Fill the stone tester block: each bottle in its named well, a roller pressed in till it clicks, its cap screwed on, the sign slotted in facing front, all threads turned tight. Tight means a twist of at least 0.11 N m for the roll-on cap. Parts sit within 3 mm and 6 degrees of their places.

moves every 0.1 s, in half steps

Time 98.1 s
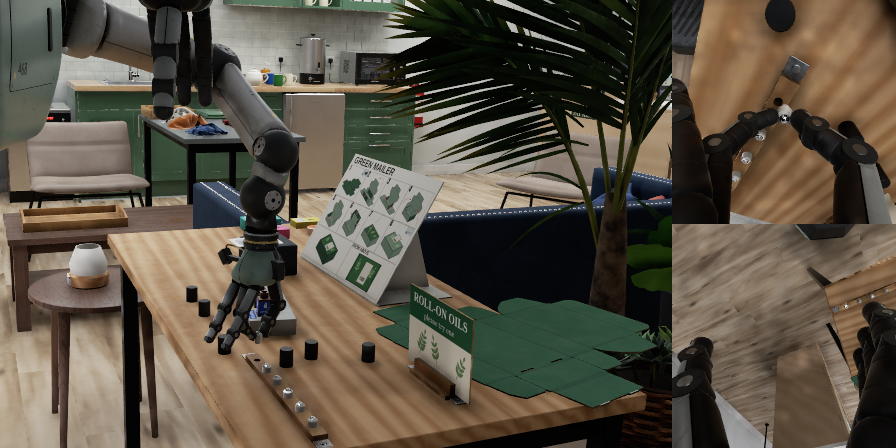C513 R461516466500600500494500600126t500425645i523574647m500574647r477574647e410444412 L470623593498600497569503573009t500514644i523413641m500488646r477412641e441519652

L487436583500514500500
L482448605500516500500e439452569
L481460612500518500500e432456564
L480470618500520500500e425464559
L480480618500520500500e424470551
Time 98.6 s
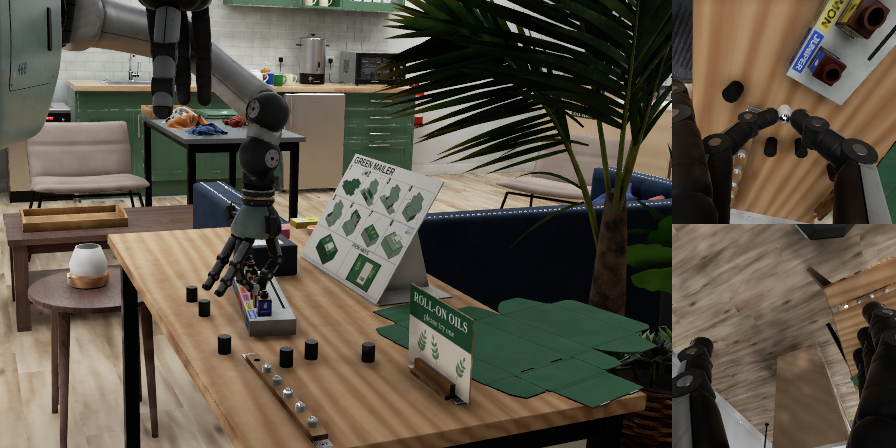C513 R461516466500600500494500600126t500425645i523574647m500574647r477574647e410443412 L466612623498600497580503560009t500514644i523413641m500488646r477412641e424506670

L480484618500518500500
L480486618502518502500
L480490622502520502500
L480494620502520500500
L480496620502520500500
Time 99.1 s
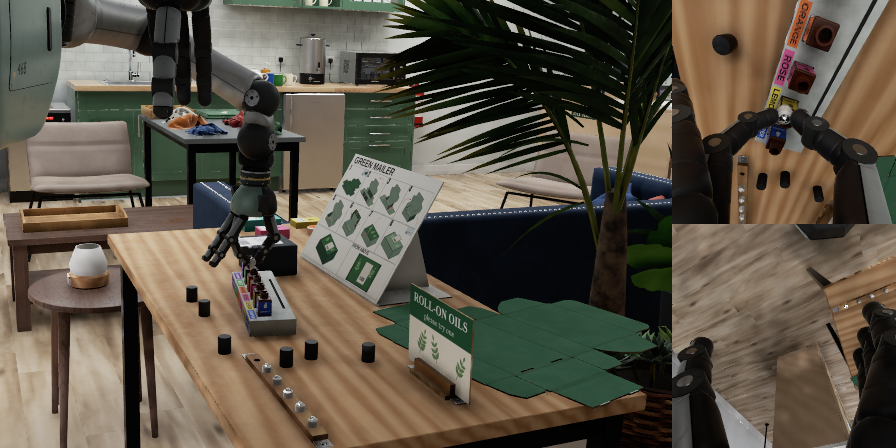C513 R461516466500600500494500600126t500425645i523574647m500574647r477574647e410443412 L461609656497600498589504545009t500514644i523413641m500488646r477412641e404501679

L478498620500520500500
L480502618500520500500
L480506618502520500500
L481506610502518500500
L483508595502516500500
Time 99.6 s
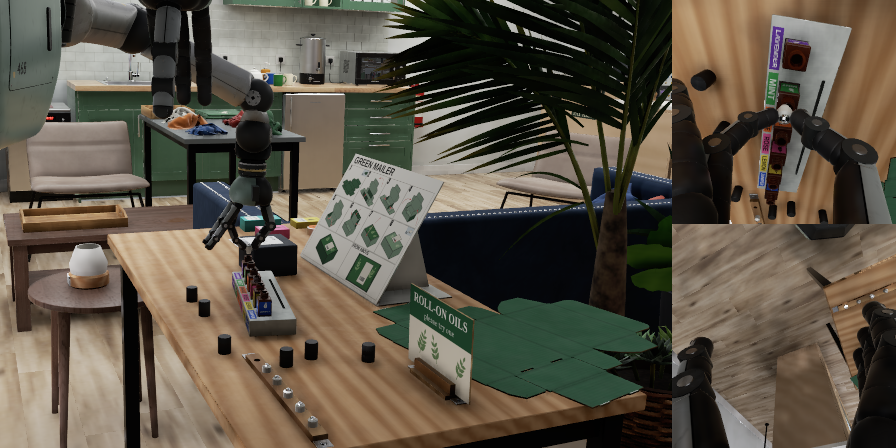C513 R461516466500600500494500600126t500425645i523574647m500574647r477574647e410443412 L456611687497600498596504528009t500514644i523413641m500488646r477412641e395501681

L486510573502512500500
L490510544502508500500
L495506519
L499502504
hold
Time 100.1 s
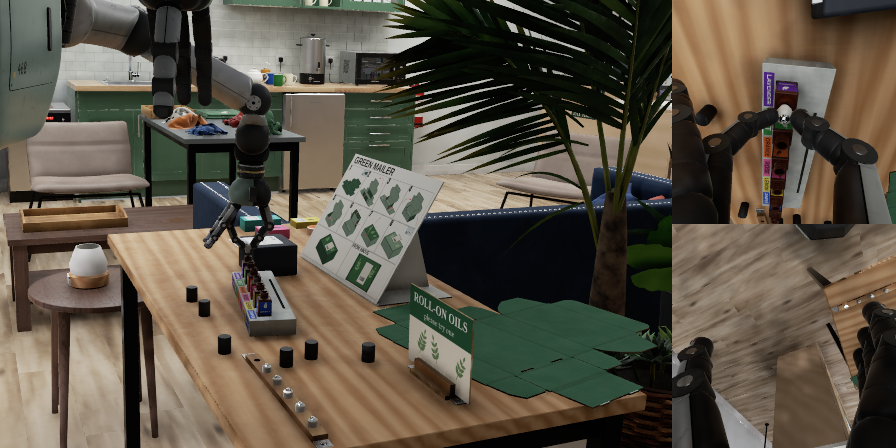C513 R461516466500600500494500600126t500425645i523574647m500574647r477574647e410443412 L454613696497600498597504523009t500514644i523413641m500488646r477412641e396502681

hold
L498496498
hold
hold
L497496496
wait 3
L500500498500502498500t500480490m500530484
